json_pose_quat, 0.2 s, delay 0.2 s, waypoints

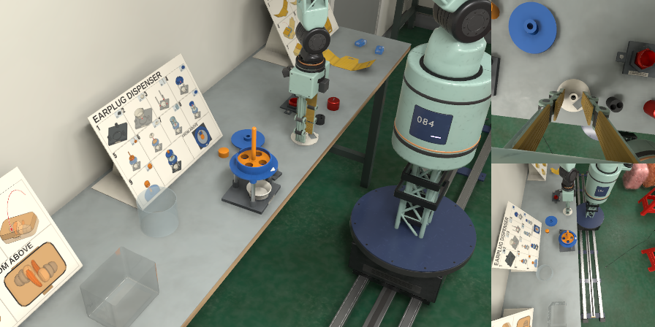R 358 -343 29, 0 0 -100, -100 0 0, 46. Base. Camera 1810 303 1141, -67 -40 -62, -52 86 0
{"arm": {"position": [0.358, -0.343, 0.029], "rotation": [0.000, 0.707, -0.707, 0.000], "gripper": 0.046}, "base": [0.000, 0.000, 0.000]}

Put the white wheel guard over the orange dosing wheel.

{"arm": {"rotation": [-0.002, 0.705, -0.710, 0.000], "gripper": 0.010}}
